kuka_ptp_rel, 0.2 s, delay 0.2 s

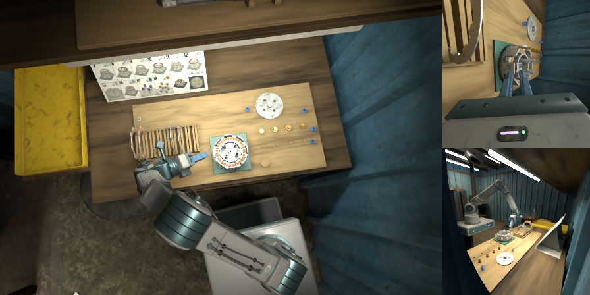R joints -45 44 -3 108 -49 73 69, 459 147 109, 20 -83 -52, 5 -52 85, 12. Torso joints 565. Base. Camera 284 122 1128, 18 -5 -98, -23 -97 0

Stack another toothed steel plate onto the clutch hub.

PTP_REL {A1 3.99, A2 -2.74, A3 1.70, A4 -0.89, A5 3.80, A6 -4.06, A7 -3.65}
